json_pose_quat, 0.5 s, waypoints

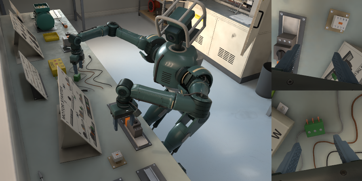R 504 -388 88, -1 -1 -100, -63 -77 1, 68. L 482 258 152, 1 0 -100, 100 0 1, 68. Base. Camera 825 958 929, -39 -70 -60, -89 46 5
{"right": {"position": [0.504, -0.388, 0.088], "rotation": [0.005, 0.942, -0.336, -0.005], "gripper": 0.068}, "left": {"position": [0.482, 0.258, 0.152], "rotation": [0.002, 0.707, 0.707, 0.003], "gripper": 0.068}, "base": [0.000, 0.000, 0.000]}

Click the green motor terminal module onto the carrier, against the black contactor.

{"right": {"position": [0.512, -0.391, 0.045], "rotation": [0.004, 0.941, -0.339, -0.002]}}
